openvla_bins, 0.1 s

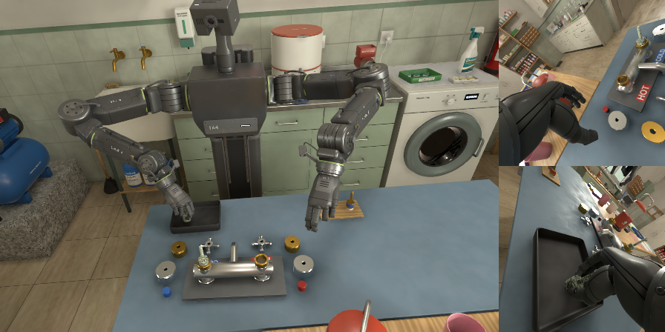R -209 158 1016, 6 82 57, 77 33 -55, 18, tips 12 22 104, 19 52 105, 6 51 105, -8 36 47, -18 35 43. L 163 128 758, 6 82 57, 41 -54 73, 51, tips 12 -8 105, 20 -71 105, 5 -71 105, -9 -34 55, -18 -33 50. Base. Camera 735, -6 -82 -57

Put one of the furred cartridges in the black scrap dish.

128 128 128 128 128 128 7 128 128 128 128 128 128 128 128 128 128 128 128 128 128 128 128 128 128 128 128 128 163 128 128 128 128 128 128 128 128 128 128 128 128 128 128 128 128 128 128
